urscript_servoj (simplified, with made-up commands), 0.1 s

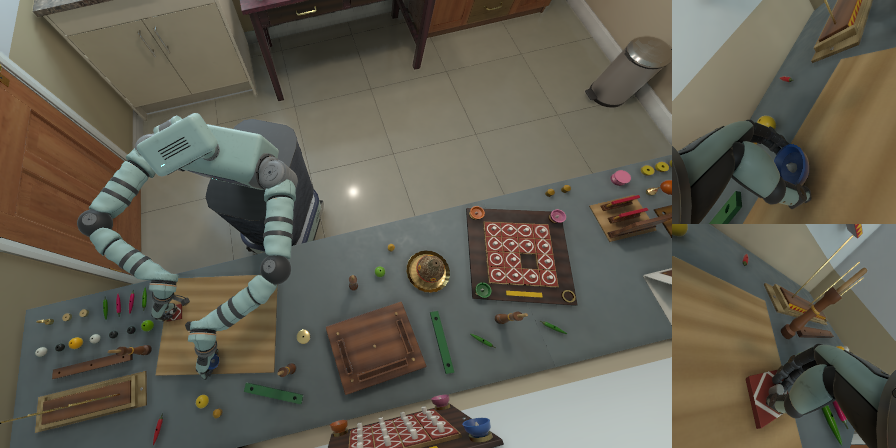R joints 110 38 -93 88 92 -100 140, 636 -69 31, 0 0 -100, 86 -51 0, 11, tips 13 27 104, 20 51 105, 6 50 106. L joints 101 44 -84 65 83 -63 71, 748 142 32, 0 0 -100, -100 1 0, 50, tips 13 -7 105, 20 -69 105, 6 -69 106. Torso joints 112. Base. Camera 556 609 1182, -32 -15 -94, -26 96 -7
right: servoj([1.9231, 0.6686, -1.6214, 1.5352, 1.6038, -1.7438, 2.4509])
right: rq_move(219)
right: set_thumb([0.013, 0.027, 0.104])
right: set_index([0.020, 0.051, 0.105])
right: set_middle([0.006, 0.050, 0.106])
left: servoj([1.7665, 0.7672, -1.4580, 1.1311, 1.4445, -1.1051, 1.2320])
left: rq_move(98)
left: set_thumb([0.013, -0.007, 0.105])
left: set_index([0.020, -0.069, 0.105])
left: set_middle([0.006, -0.069, 0.106])
set_torso([0.112])
set_base([0.000, 0.000, 0.0000])

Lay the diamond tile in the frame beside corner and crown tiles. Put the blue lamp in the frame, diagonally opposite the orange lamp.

right: servoj([1.9228, 0.6688, -1.6211, 1.5349, 1.6039, -1.7434, 2.4501])
right: rq_move(245)
right: set_thumb([0.013, 0.030, 0.104])
right: set_index([0.020, 0.047, 0.105])
right: set_middle([0.006, 0.044, 0.106])
left: servoj([1.7663, 0.7667, -1.4578, 1.1301, 1.4451, -1.1051, 1.2312])
left: rq_move(124)
left: set_thumb([0.013, -0.011, 0.105])
left: set_index([0.020, -0.064, 0.105])
left: set_middle([0.006, -0.063, 0.106])
set_base([0.000, 0.000, -0.0004])
